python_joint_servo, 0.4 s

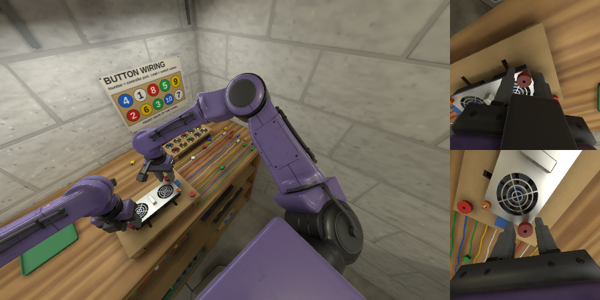R joints 122 13 43 87 -32 -69 110, 535 -82 95, 0 0 -100, 66 75 0, 36. L joints 99 37 77 111 -58 -95 -103, 440 88 94, 0 0 -100, 43 90 0, 36. Torso joints 773. Base. Camera 112 -50 630, 53 -44 -72, -63 -77 0
right.servo_j([2.123, 0.231, 0.749, 1.520, -0.556, -1.210, 1.914])
right.gripper.move(0.036)
left.servo_j([1.724, 0.640, 1.337, 1.944, -1.006, -1.666, -1.794])
left.gripper.move(0.036)
torso.move(0.773)
base.move(0.000, 0.000, 0.000)

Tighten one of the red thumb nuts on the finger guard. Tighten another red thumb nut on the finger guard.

right.servo_j([1.992, 0.338, 0.941, 1.516, -0.721, -1.365, 1.082])
left.servo_j([1.866, 0.601, 1.189, 1.946, -0.971, -1.533, -0.886])
